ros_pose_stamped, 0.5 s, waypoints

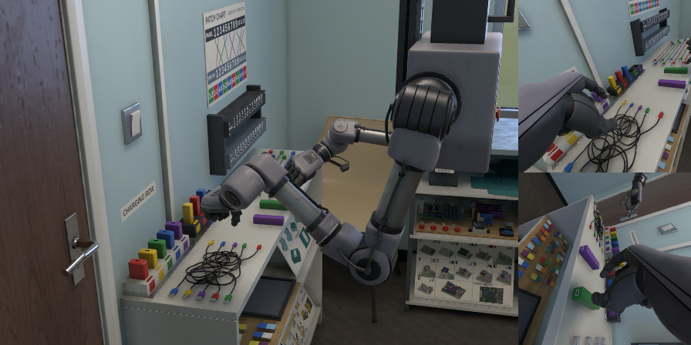R 490 -325 67, 61 12 -79, 12 96 24, 9, tips 21 32 124, 23 79 125, 5 34 76, -11 32 67, -26 33 61. L 499 124 154, 7 -40 -91, -86 44 -26, 15, tips 21 -35 124, 25 -95 126, 5 -35 76, -11 -33 67, -26 -32 61. Base. Camera -91 1417 785, 34 -88 -34, -93 -36 -3
right_pose: {position: {x: 0.4904, y: -0.3253, z: 0.0670}, orientation: {x: 0.098, y: 0.940, z: 0.095, w: 0.313}}
right_gripper: {position: 0.0094}
right_thumb: {thumb_x: 0.0205, thumb_y: 0.0319, thumb_z: 0.1244}
right_index: {index_x: 0.0234, index_y: 0.0786, index_z: 0.1252}
right_middle: {middle_x: 0.0050, middle_y: 0.0339, middle_z: 0.0763}
right_ring: {ring_x: -0.0106, ring_y: 0.0323, ring_z: 0.0671}
right_little: {little_x: -0.0260, little_y: 0.0327, little_z: 0.0607}
left_pose: {position: {x: 0.4988, y: 0.1242, z: 0.1537}, orientation: {x: 0.491, y: -0.846, z: 0.196, w: 0.070}}
left_gripper: {position: 0.0153}
left_thumb: {thumb_x: 0.0208, thumb_y: -0.0346, thumb_z: 0.1245}
left_index: {index_x: 0.0249, index_y: -0.0951, index_z: 0.1258}
left_middle: {middle_x: 0.0050, middle_y: -0.0345, middle_z: 0.0758}
left_ring: {ring_x: -0.0106, ring_y: -0.0327, ring_z: 0.0672}
left_little: {little_x: -0.0259, little_y: -0.0323, little_z: 0.0610}
base: {forward: 0.0000, left: 0.0000, turn_left: 0.000}

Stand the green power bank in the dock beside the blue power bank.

right_pose: {position: {x: 0.4781, y: -0.3338, z: 0.0521}, orientation: {x: -0.020, y: 0.924, z: 0.056, w: 0.378}}
right_gripper: {position: 0.0091}
right_thumb: {thumb_x: 0.0205, thumb_y: 0.0318, thumb_z: 0.1244}
right_index: {index_x: 0.0233, index_y: 0.0781, index_z: 0.1258}
right_middle: {middle_x: 0.0050, middle_y: 0.0337, middle_z: 0.0767}
right_ring: {ring_x: -0.0101, ring_y: 0.0317, ring_z: 0.0679}
right_little: {little_x: -0.0263, little_y: 0.0327, little_z: 0.0608}
left_pose: {position: {x: 0.4987, y: 0.1242, z: 0.1536}, orientation: {x: 0.491, y: -0.846, z: 0.196, w: 0.070}}
left_gripper: {position: 0.0151}
left_thumb: {thumb_x: 0.0210, thumb_y: -0.0341, thumb_z: 0.1247}
left_index: {index_x: 0.0247, index_y: -0.0950, index_z: 0.1259}
left_middle: {middle_x: 0.0050, middle_y: -0.0345, middle_z: 0.0759}
left_ring: {ring_x: -0.0102, ring_y: -0.0326, ring_z: 0.0675}
left_little: {little_x: -0.0261, little_y: -0.0319, little_z: 0.0618}
